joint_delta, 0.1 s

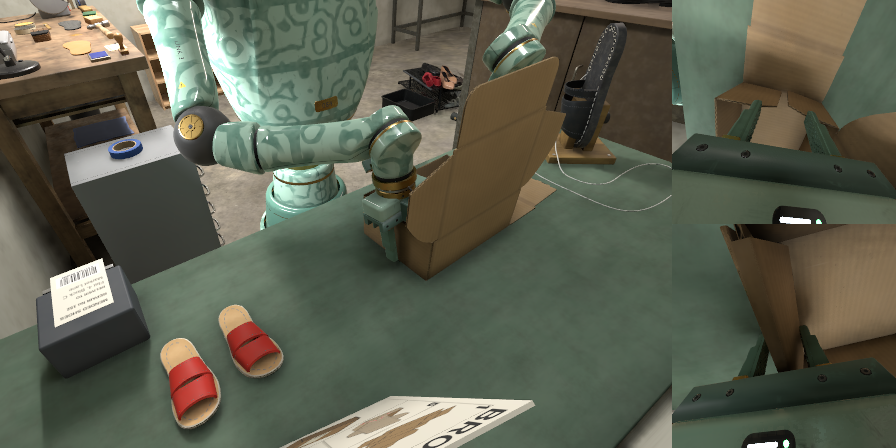R joints 50 17 -60 83 75 -104 81, 498 -72 32, 13 9 -99, -8 99 8, 43. L joints 77 35 -89 95 105 -99 6, 472 158 98, -3 0 -100, 100 9 -3, 61. Torso joints 347. Base. Camera 872 -437 502, -66 41 -63, 55 83 -5

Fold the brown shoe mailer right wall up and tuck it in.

R510478476472477471527499 L492494498484499503491501 B500500500
